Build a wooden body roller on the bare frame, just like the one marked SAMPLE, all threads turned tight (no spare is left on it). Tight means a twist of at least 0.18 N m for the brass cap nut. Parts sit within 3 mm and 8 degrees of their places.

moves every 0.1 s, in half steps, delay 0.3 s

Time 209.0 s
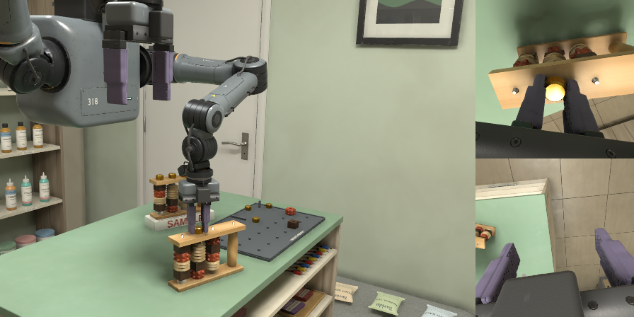C511 R467513418500600500458500409094e399443451 L480604528500600500592500538025e510506588

L500502500500568500500
L500502500500594500500e498470490
L500502500500606500500
L500502500500608500500
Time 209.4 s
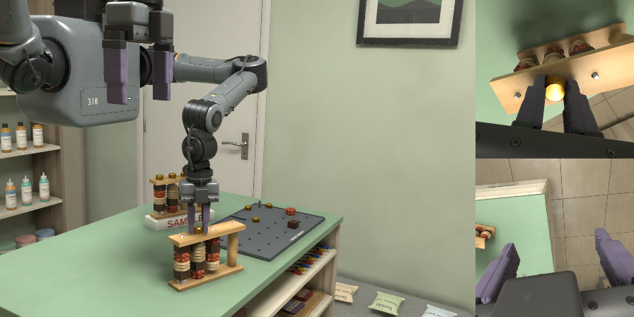C511 R467513418500600500458500409094e399443451 L480604528500600500598500518025e510505587

L502502500500608500500e492470487
L502502500500608500500
L502502500500606500500
L502502500500606500500e488466484
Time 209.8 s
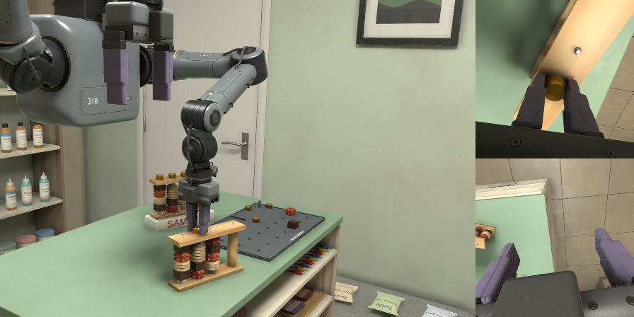C511 R467513418500600500458500409094e399443451 L480604528500600500581500441025e509499585

L502502500498608498500
L502502500498608498500
L502502500500608500500
L502502498500608500500e483468481
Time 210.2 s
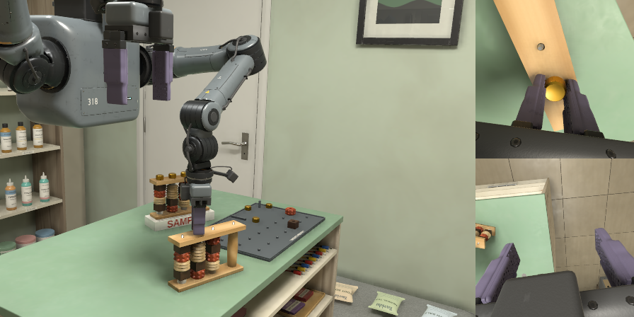C511 R467513418500600500458500409094e399443451 L480604528499600500512500401025e507492582

L502502498500608500500
L500502500500608500500
L500502500498608500500
L500502500498608500500e489486490
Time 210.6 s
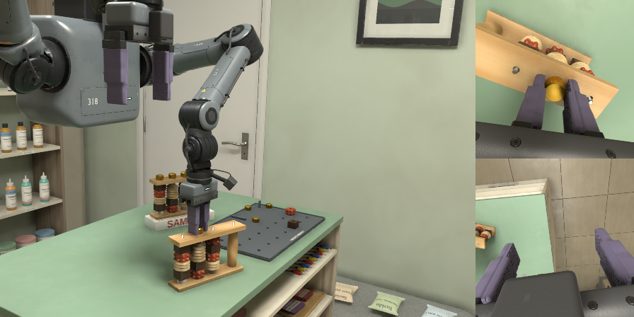C511 R467513418500600500458500409094e399443451 L480604528500600500434500425025e504485579

L500500498500608500500e502502500
L500500498500608500500e502504500
L500500498500608500500e500500500
L500500498500608500500e500500500
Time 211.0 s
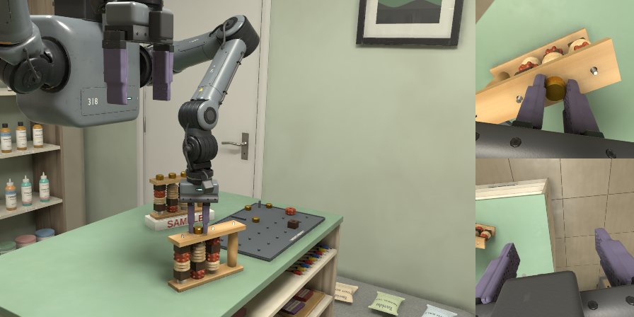C511 R467513418500600500458500409094e399443451 L480604528500600500400500498025e500480576

L500500498500608500500e498498498
L500500498500608500500e498498498
L500500500498608500500e496494497
L500500500500606500500
